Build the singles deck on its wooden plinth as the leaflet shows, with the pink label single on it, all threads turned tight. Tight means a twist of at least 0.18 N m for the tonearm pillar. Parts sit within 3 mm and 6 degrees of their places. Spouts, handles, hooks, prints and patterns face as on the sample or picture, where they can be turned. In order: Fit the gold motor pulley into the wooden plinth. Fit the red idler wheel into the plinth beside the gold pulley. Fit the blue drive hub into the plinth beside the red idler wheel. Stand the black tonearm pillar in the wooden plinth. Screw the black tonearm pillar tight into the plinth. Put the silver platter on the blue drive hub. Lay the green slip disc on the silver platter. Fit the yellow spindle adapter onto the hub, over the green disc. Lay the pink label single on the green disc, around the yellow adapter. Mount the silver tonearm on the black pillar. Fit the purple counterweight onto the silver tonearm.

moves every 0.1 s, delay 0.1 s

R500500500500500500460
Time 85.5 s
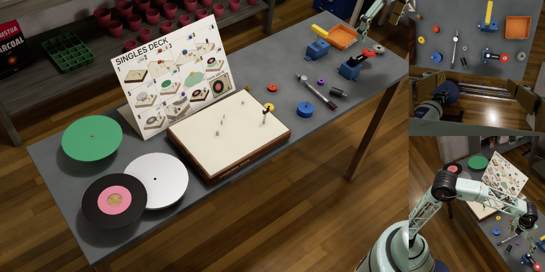C550 R664729571500600500582500558176e661601462

R498499500500500500460
R496498500500500500460
R485502501500501500460
R471509503500501500460
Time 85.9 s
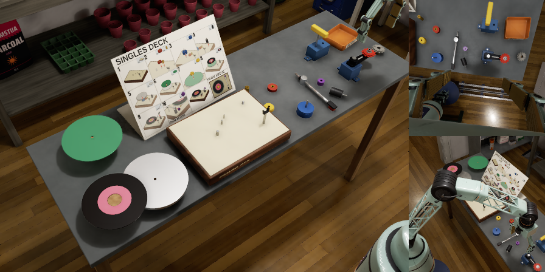C550 R663729572500600500582500558148e661601462

R457516504500503500460
R450520504500505500460
R447522503500507500460
R446523503500507500460
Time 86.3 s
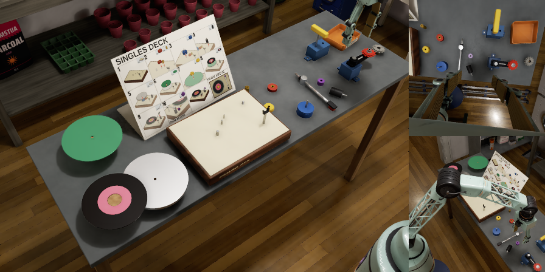C550 R645736574501600500585500553090e653603465

R446523501500508501460
R446523501501508501467
R447523500501508501500
R447523499501508502500
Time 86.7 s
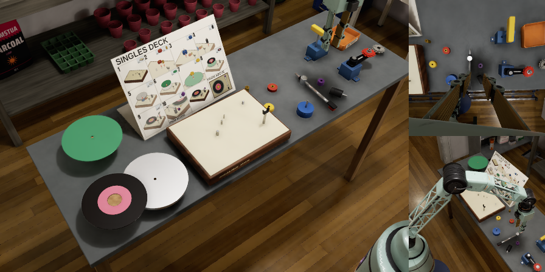C550 R623745575502600500590499543035e642608471

R447523498501508502500
R447523497501508502500
R446525497500508501500
R448524496500508501500
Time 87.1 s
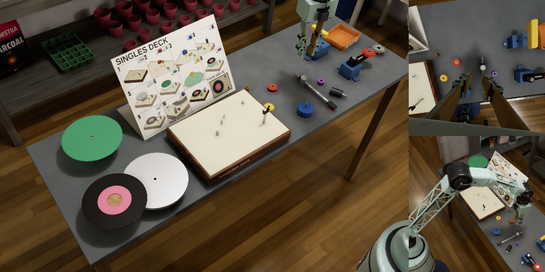C550 R601755575501600500595499532035e630613475

R448525495501508502500
R448525494501508502500
R448526493501508502500
R448527492500508501500
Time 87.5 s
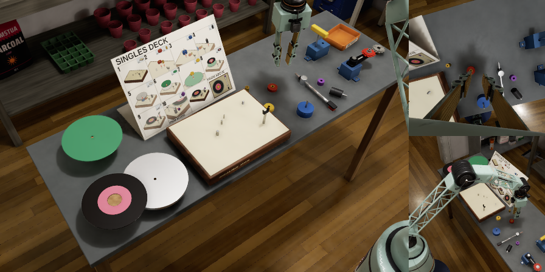C550 R579765573501600500598499520035e617620479

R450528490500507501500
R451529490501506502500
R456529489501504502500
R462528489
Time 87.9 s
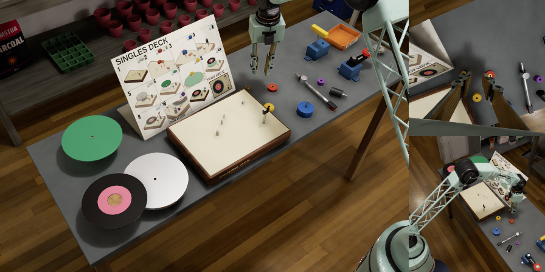C550 R558777570501600500599499510035e604629481

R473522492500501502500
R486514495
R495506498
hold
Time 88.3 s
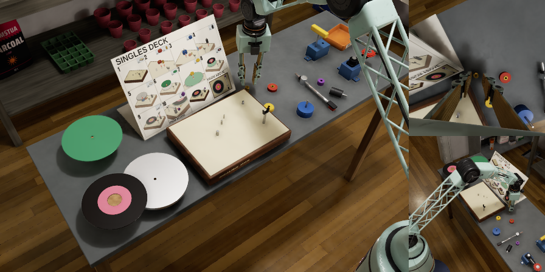C550 R549785567501600499600499509035e596635483

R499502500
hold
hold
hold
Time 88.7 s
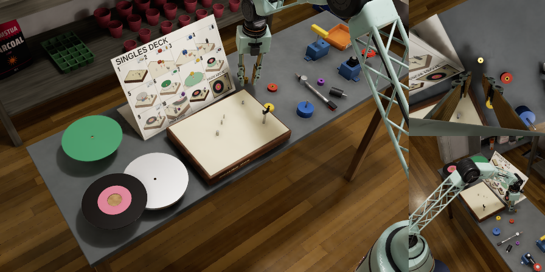C550 R548786567500600500600500509035e596635483

hold
hold
R500499505500501500500
R500497512500502500500
R500496524500505500500
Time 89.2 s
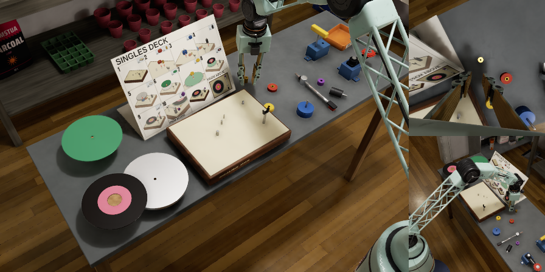C550 R548785568500600500600500508035e596635483

R499497531500508500500
R499502530500508500500
R500507522501506500500
R500508511501504500500
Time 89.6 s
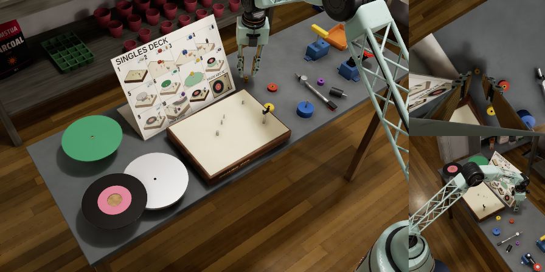C550 R548785580500600499600500498035e596642489

R500506504
R499503501
R500502500
hold
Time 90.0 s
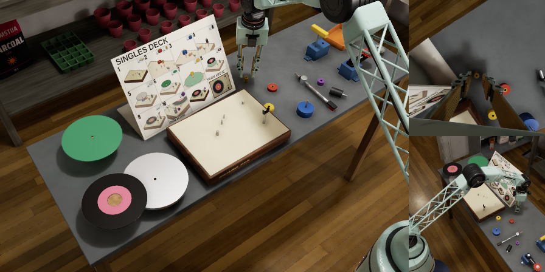C550 R548787582500600499600500496035e596645491

hold
hold
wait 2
R500505501
R500511502
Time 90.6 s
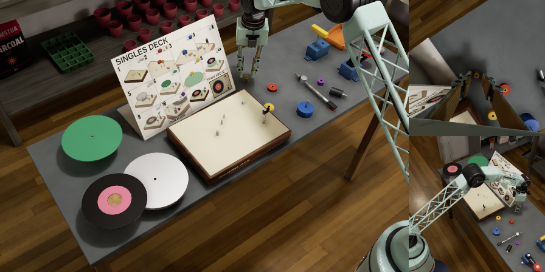C550 R548787582500600500600500496035e596644491

R499518502
R499520501
R500515501501500500500
R500509500
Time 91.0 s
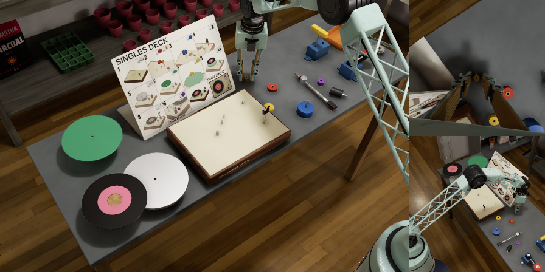C550 R548793582500600499600500496035e595648493

R500503500
hold
hold
R500500499500500500478
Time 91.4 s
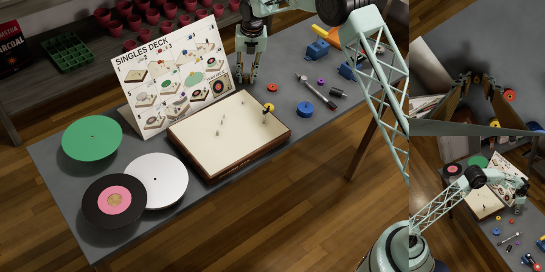C550 R548796582500600500600500496035e595649494

hold
R500500500
hold
hold
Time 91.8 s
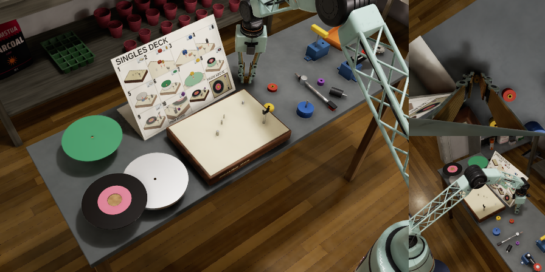C550 R548796582500600500600500496018e595649494

hold
R500500500500500500494
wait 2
R500493499
R498485496
R495474485
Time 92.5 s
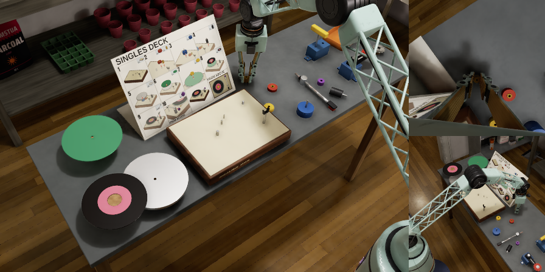C550 R548794582500600500600500496018e595648493

R490469473
R486466462
R484470456
R483476452
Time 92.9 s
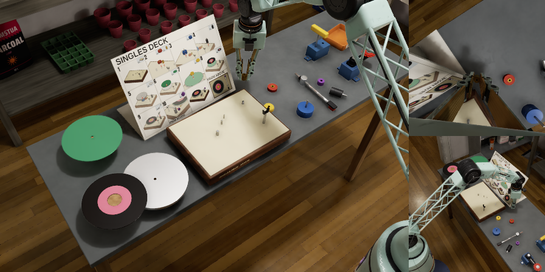C550 R543782570500600502600501496018e594637484

R483480450
R482484449
R481488448
R481490448
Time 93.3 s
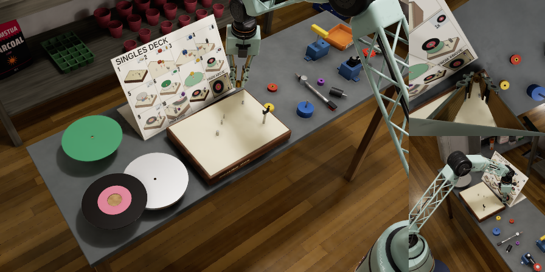C550 R535774550500600502600500496018e592625470

R481493447
R481495447
R481497448
R484498454
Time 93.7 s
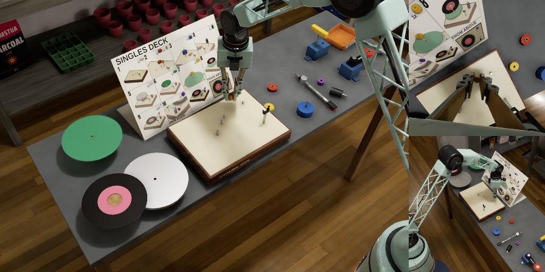C550 R527772528500600502600500496018e588617457

R487501462
R491503476
R495505488
R498504496
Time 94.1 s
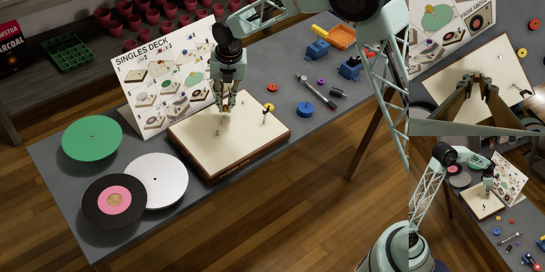C550 R521772515500600501600500496018e585613448

hold
hold
hold
hold
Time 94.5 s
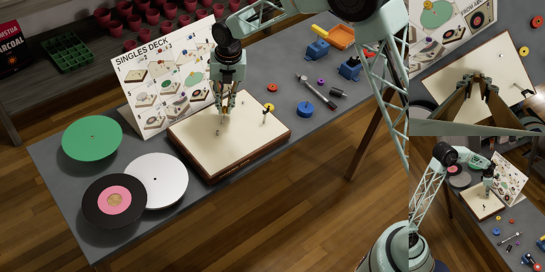C550 R521773514500600500600500496018e585613449

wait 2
R500502500
R500504500
R500508500
R500511500
R500512500
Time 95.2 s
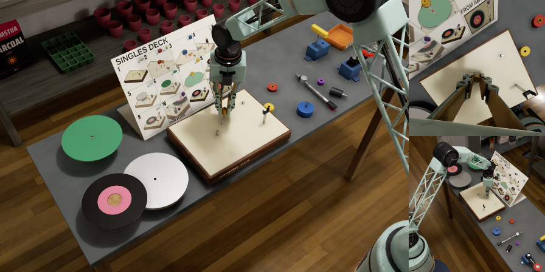C550 R521775514500600500600500496018e584614449

R500511500
R500508500
R500509500
hold
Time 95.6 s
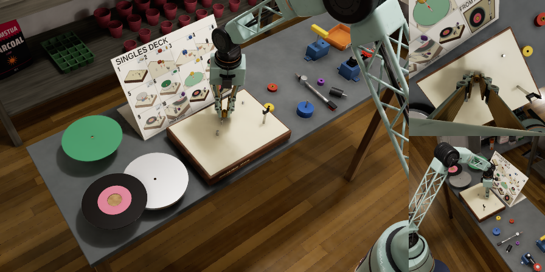C550 R521778514500600500600500496018e583616450

R500507500
hold
hold
R500506500500500500510
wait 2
